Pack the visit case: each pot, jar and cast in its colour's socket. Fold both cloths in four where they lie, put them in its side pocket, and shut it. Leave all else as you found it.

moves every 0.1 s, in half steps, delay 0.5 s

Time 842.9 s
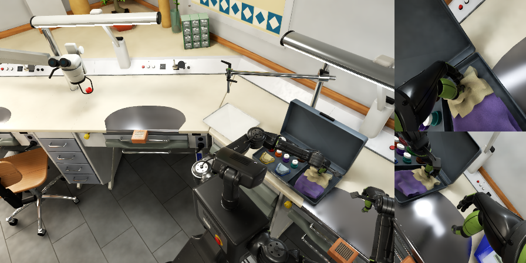C545 R663767393503600506544493589046t515516625i524577625m507577626r490540567l479539559e624753306 L646802455501600500422501437001t515459623i523442625m506444624r490457556l478458551e556742472

L497508500
L499508499
L499510499
hold
hold
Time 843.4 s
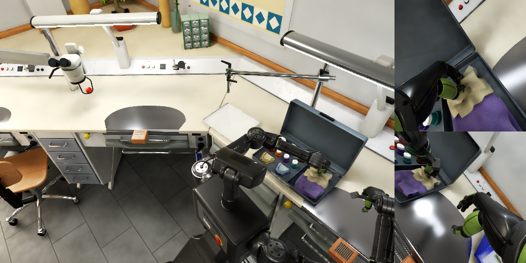C545 R663767393503600507544493589046t515516625i524577625m507577626r490540567l479539559e624753306 L646802455501600501422501437001t515459623i523442625m506444624r490457556l478458551e556742472

hold
R499498501 L497504500500500500500t502486495i499508497m500507497
Lt502487495m500506497
L496504499501500499500t501491497i499505498m500504498r500501502l500501501
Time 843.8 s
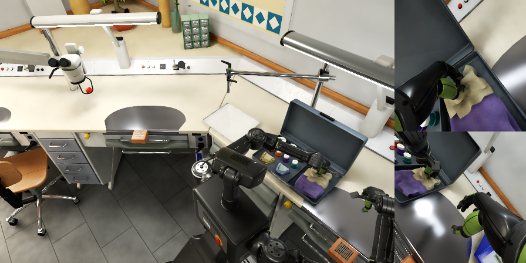C545 R663767393503600507544493589046t515516625i524577625m507577626r490540567l479539559e624753306 L646804455501600501422501437001t515459623i523442625m506444624r490457556l478458551e557743471

Lt500501500i499500500m500499500r500501504l501502505
Lt500507501i500497501m500496501r500502508l501503506
Lt500508501m500495501r500501505l501502506
Lt500508501i501496500m500495501
Lt500508501i501494501m500492502r500500502
